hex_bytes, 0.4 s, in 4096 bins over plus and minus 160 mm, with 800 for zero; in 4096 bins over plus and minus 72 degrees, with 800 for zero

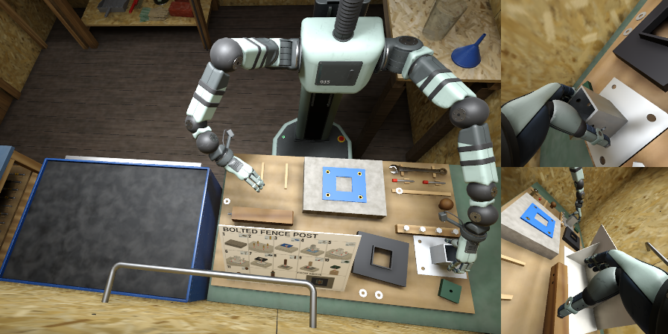R -84 923 343, 21 96 -15, 79 -26 -56, 81, tips 13 -10 103, 18 89 104, 3 90 105, -11 90 102. L 575 1053 98, 0 100 -1, 11 1 99, 80, tips 13 7 104, 18 -85 105, 3 -86 105, -10 -86 102. Base. Camera 1136, -8 92 39, 100 9 0

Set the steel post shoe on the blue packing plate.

8008008008008008000008008008008008008008008008008008008008008008008008008001DE8027BD7FC7FF7DF7F38018457FF8018407FD800800800
